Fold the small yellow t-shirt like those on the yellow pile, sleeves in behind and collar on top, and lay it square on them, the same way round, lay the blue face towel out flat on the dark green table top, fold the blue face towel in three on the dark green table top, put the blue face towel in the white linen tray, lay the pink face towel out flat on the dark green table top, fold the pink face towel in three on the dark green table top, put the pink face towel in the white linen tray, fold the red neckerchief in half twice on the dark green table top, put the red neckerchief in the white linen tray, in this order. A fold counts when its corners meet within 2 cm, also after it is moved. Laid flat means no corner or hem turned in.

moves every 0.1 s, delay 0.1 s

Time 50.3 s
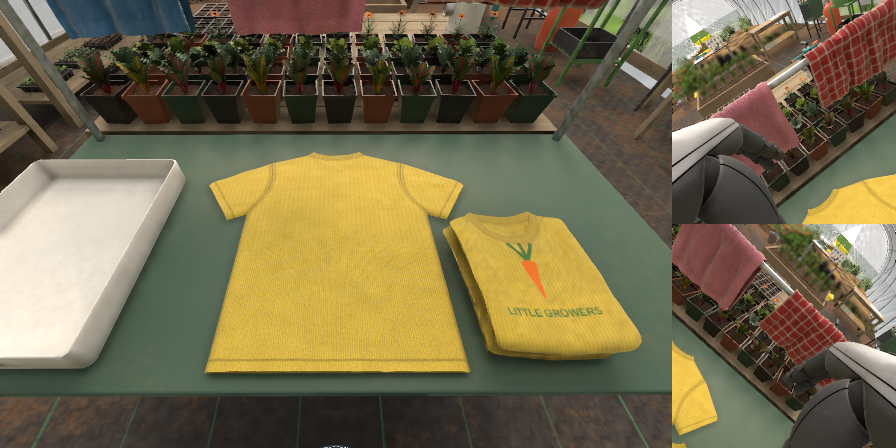C550 R568481314500600500500500600096t515488623i521606624m504606625e605489264 L498487334527596497489500401096t515512623i521394624m504394625e436487279 E500550

L535500492493508473500e486514510
L535496488490507470500e485517511
L533491484487507467500e484518511
L530485481483507465500e483520510
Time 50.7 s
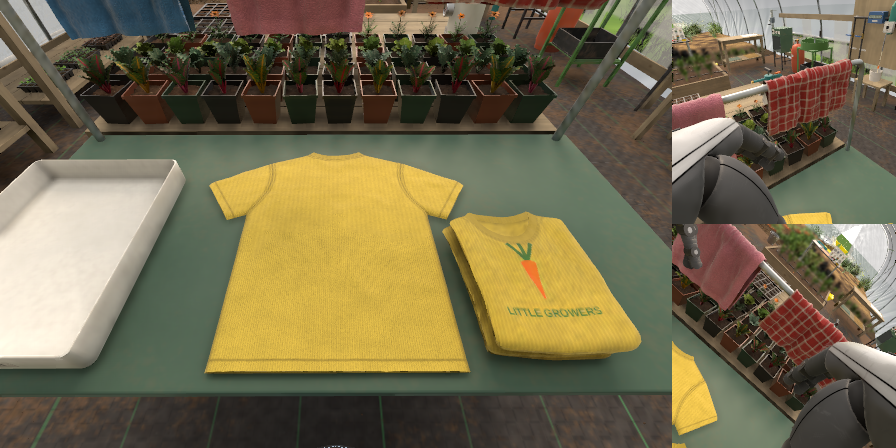C550 R568481314500600500500500600096t515488623i521606624m504606625e605489264 L515485329562576481477495403096t515512623i521394624m504394625e431492284 E500550

L524478479479507463500e483521510
L517472478475506461500e481523509
L508468480471506461500e481524508
L498465484467506461500e481525507
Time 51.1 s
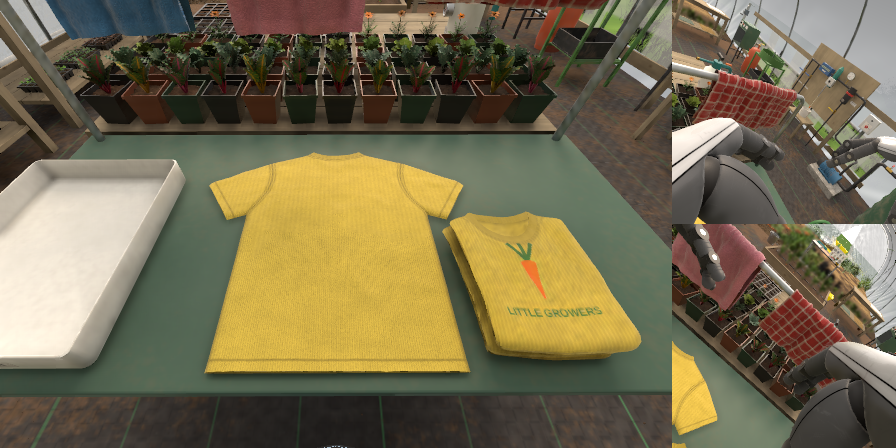C550 R568481314500600500500500600096t515488623i521606624m504606625e605489264 L525473319588523458461481410096t515512623i521394624m504394625e423501288 E500550

L488462489464507461500e482525506
L480462496462507461500e483526505
L473465505461506462500e484523503
L468473515459505463500e485523502
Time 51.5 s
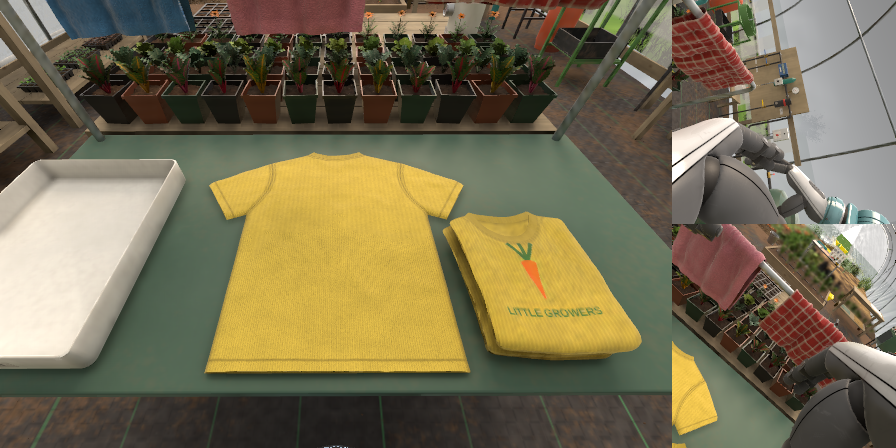C550 R568481314500600500500500600096t515488623i521606624m504606625e605489264 L519454315575450458437466430096t515512623i521394624m504394625e416511290 E500550

L464483525458504465500e488521502
L463497536456502468500
L464513544453500472500
L466532548450499475500e487520498
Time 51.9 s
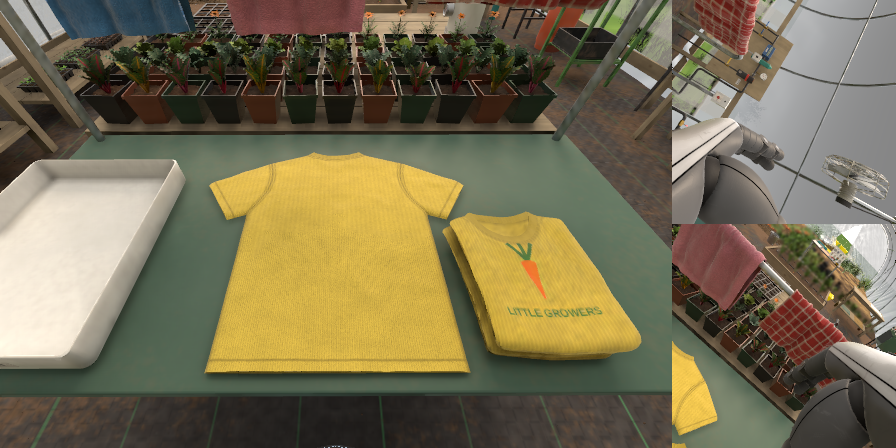C550 R568481314500600500500500600096t515488623i521606624m504606625e605489264 L502448329537407504417465456096t515512623i521394624m504394625e410520290 E500550

L469552550447498478500e488521498
L474569548445499481500e490521498
L479579542445501483500e490520497
L484585534446502484500e492518497
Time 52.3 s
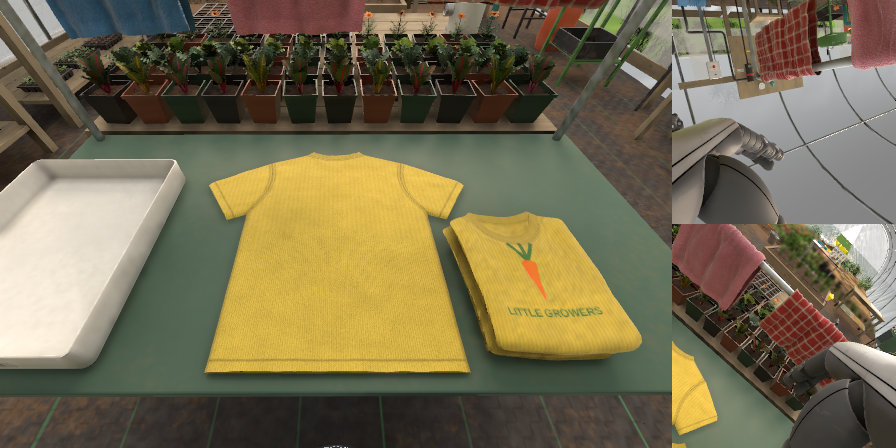C550 R568481314500600500500500600096t515488623i521606624m504606625e605489264 L489473353509431572407468482096t515512623i521394624m504394625e405529289 E500550

L488586524448503484500e493518497
L491584514450503483500e492517496
L493581503452502484500e492516495
L493576494453500485500e493516495
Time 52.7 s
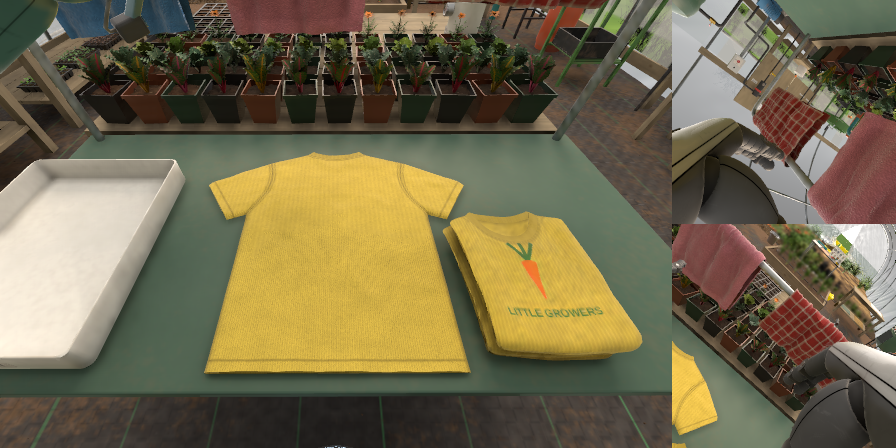C550 R568481314500600500500500600096t515488623i521606624m504606625e605489263 L483512362504499600401487504096t515512623i521394624m504394625e401537288 E500550

L489571487452497485500e493516494
L479568483450492485500e490517491
L467562480450487486500e487517488
L460552478454483488500e487518487
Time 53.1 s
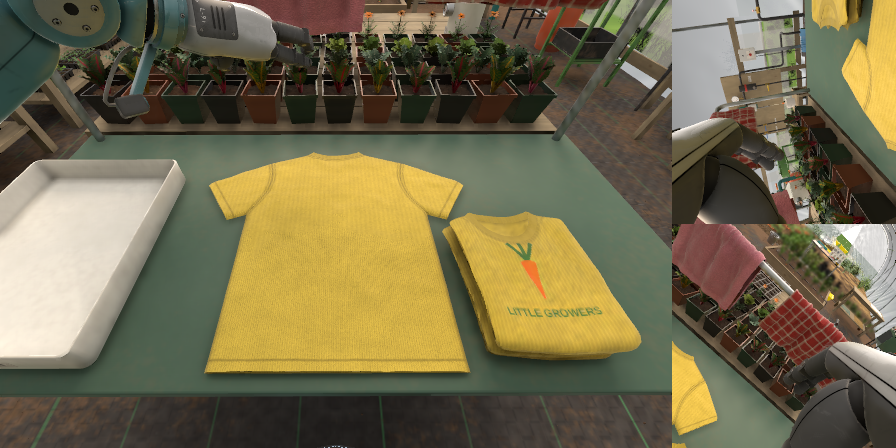C550 R568481314500600500500500600096t515488623i521606624m504606625e605489264 L476545356504564577401512496096t515512623i521394624m504394625e397545285 E500550

L459540479461481491500e487514487
L461530480467481494500e489510488
L465523481472483496500e491508489
L471518482476486498500e493506491
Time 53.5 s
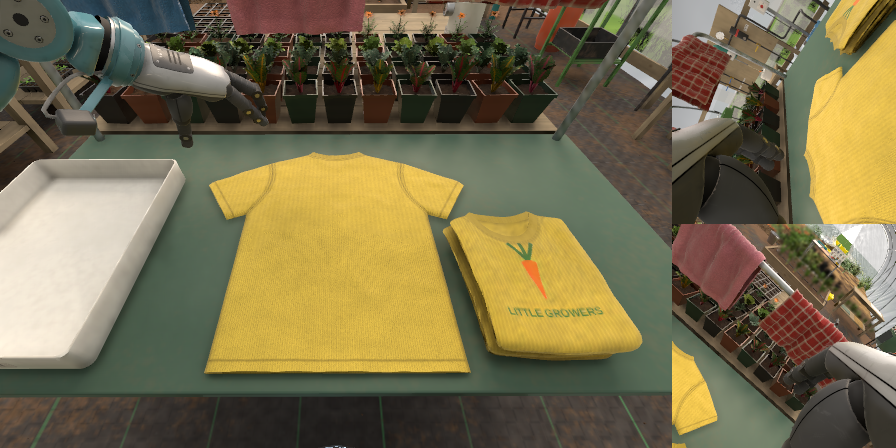C550 R568481314500600500500500600096t515488623i521606624m504606625e605489263 L459562345500595531408513462096t515512623i521394624m504394625e391551279 E500550

L476514485480488498500e494505492
L481510487485490499500e495504494
L485507490489493500500e496503495
L491504493493495500500e498502497
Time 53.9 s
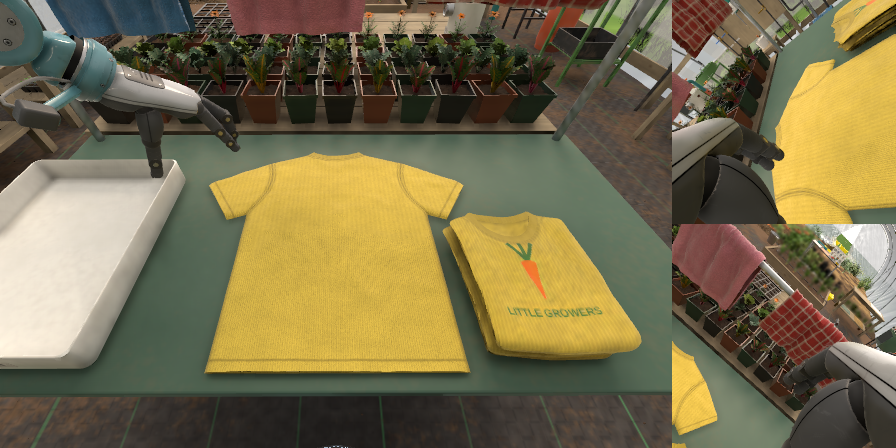C550 R568481314500600500500500600096t515488623i521606624m504606625e605489264 L449568337500600505417503445096t515512623i521394624m504394625e388554275 E500550

L496502497496497500500
hold
L500500500
hold
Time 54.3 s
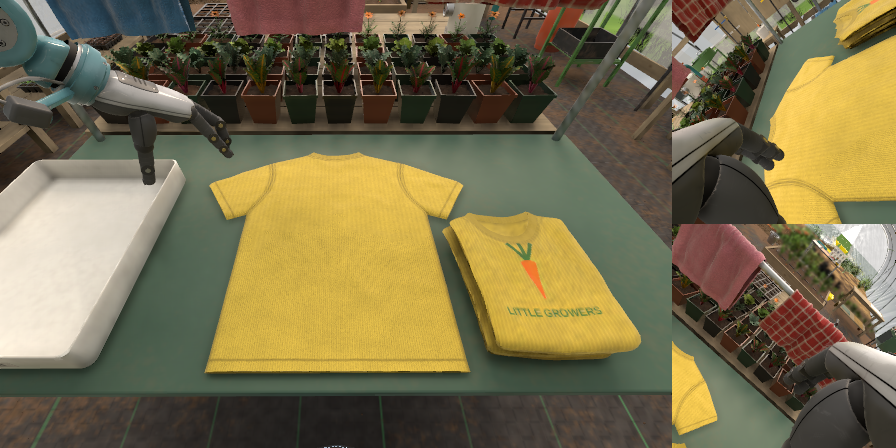C550 R568481314500600500500500600096t515488623i521606624m504606625e605489264 L447569336500600500419500442096t515512623i521394624m504394625e388554274 E500550

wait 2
R498501501500500501500
R494504504500499503500
R488507507500498505500
R483510509499497507500
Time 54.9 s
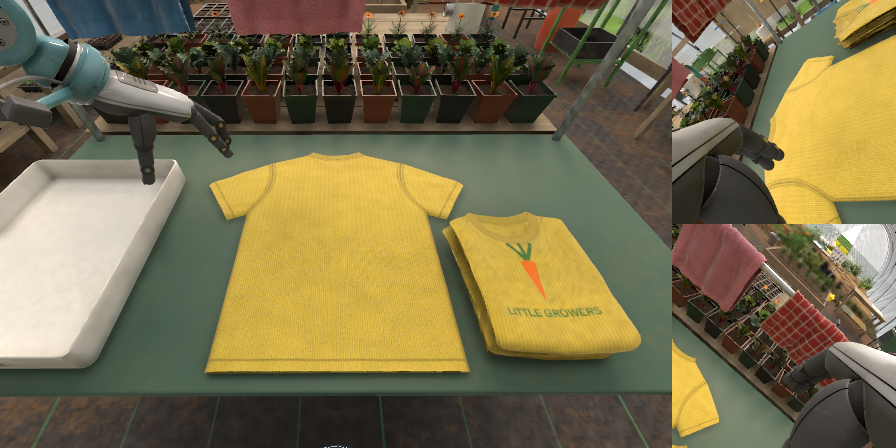C550 R567482315498600500500500600096t515488623i521606624m504606625e605489264 L447569336500600500419500442096t515512623i521394624m504394625e388554274 E500550

R477513510498497510500e502507506
R472516511498497513500e504509506
R467519511497497516500e505512507
R462521510494496520500e504514510
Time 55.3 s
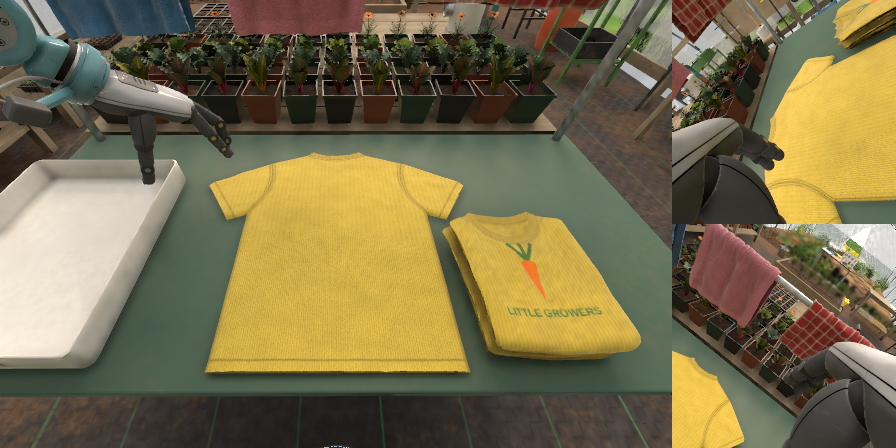C550 R557487319484599497495502600096t515488623i521606624m504606625e606492267 L447569336500600500419500442096t515512623i521394624m504394625e388554274 E500550

R457522507491496523500e505517511
R454522503489497526500e506520512
R453521498485499529500e506521512
R452519495480500531500e506523512
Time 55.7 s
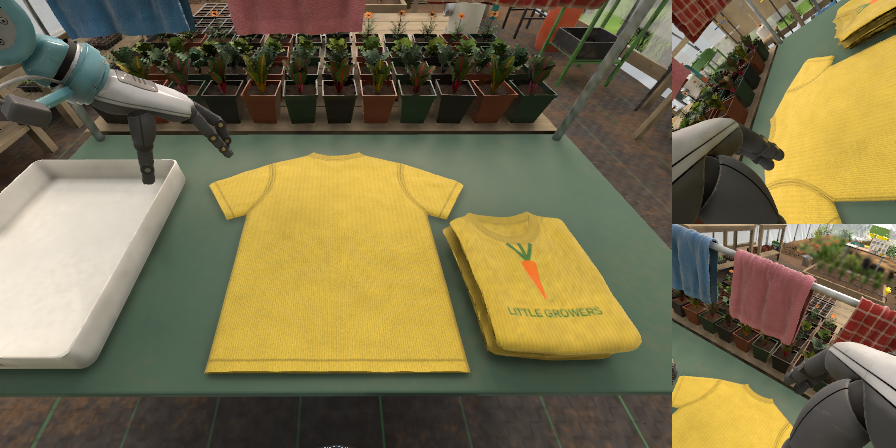C550 R538496322454588485488511599096t515488623i521606624m504606625e608499272 L447569336500600500419500442096t515512623i521394624m504394625e388554274 E500550

R452517491475501533500e506525512
R455513489470502535500e508528510
R460508489464504536500e508530509
R467504492458506536500e507529508
